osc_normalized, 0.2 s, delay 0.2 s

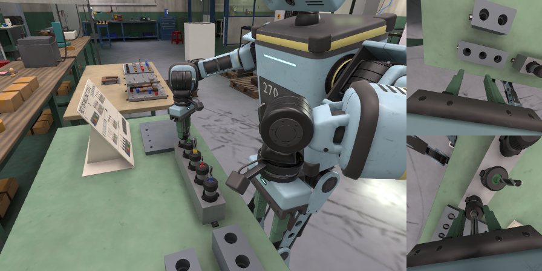R 397 -155 971, 0 0 -100, 74 68 0, 40. L 378 401 1058, 0 0 -100, -1 -100 0, 46. Base. Camera 592 655 1413, -28 -83 -48, -95 32 1

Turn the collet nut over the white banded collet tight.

[-0.004, -0.004, 0.006, -0.001, 0.001, 0.071, 0.44, 0.000, 0.000, 0.000, 0.000, 0.000, 0.000, 0.16, 0.000, 0.000, 0.000]
